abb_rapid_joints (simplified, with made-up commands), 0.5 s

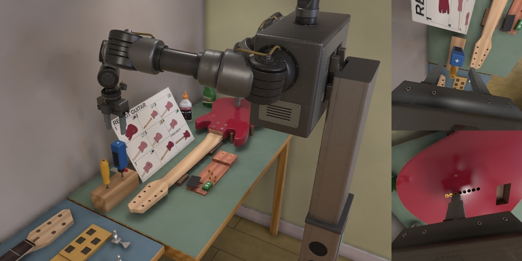R joints 76 52 -123 60 -47 12 16, 501 -575 95, 0 0 -100, -100 1 0, 0. L joints 98 15 -119 67 -68 18 52, 636 208 286, 0 0 -100, -100 2 0, 60. Torso joints 938. Base. Camera -228 1084 951, 45 -75 -49, -86 -51 -1
T_ROB_R: MoveAbsJ [76.3,51.9,-122.6,60.0,-47.2,12.4,16.2], v10, fine, tool0;
T_ROB_R: g_MoveTo 0.0;
T_ROB_L: MoveAbsJ [98.2,15.4,-118.9,66.8,-67.9,17.5,51.7], v10, fine, tool0;
T_ROB_L: g_MoveTo 59.7;
Set_torso [938.5];
Set_base [0.0,0.0,0.0];

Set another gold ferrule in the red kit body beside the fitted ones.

T_ROB_R: MoveAbsJ [78.0,54.5,-117.4,85.1,-52.3,-4.0,32.6], v300, fine, tool0;
T_ROB_R: g_MoveTo 17.3;
T_ROB_L: MoveAbsJ [98.0,15.4,-118.9,66.6,-67.7,17.5,51.6], v10, fine, tool0;
Set_torso [939.9];
Set_base [-0.1,0.0,0.0];
